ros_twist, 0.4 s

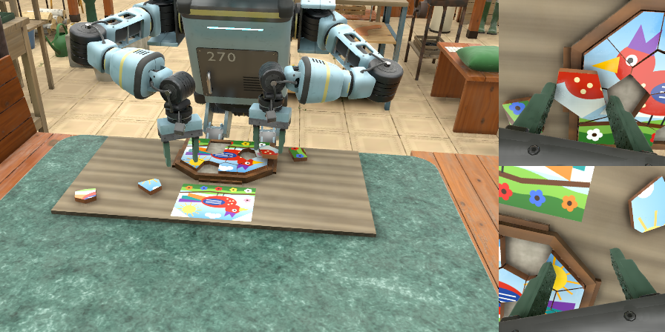R 504 -105 68, 0 0 -100, 44 -90 0, 64. L 411 128 74, 0 0 -100, -16 -99 0, 60. Base. Camera 1633 176 716, -86 -7 -50, -10 100 2

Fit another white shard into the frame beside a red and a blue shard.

right_twist: {linear: {x: 0.136, y: -0.133, z: -0.003}, angular: {x: 0.00, y: 0.00, z: 0.86}}
right_gripper: {position: 0.064}
left_twist: {linear: {x: -0.035, y: -0.121, z: -0.001}, angular: {x: 0.00, y: 0.00, z: -1.32}}
left_gripper: {position: 0.051}
cmd_vel: {linear: {x: 0.000, y: 0.000}, angular: {z: 0.000}}
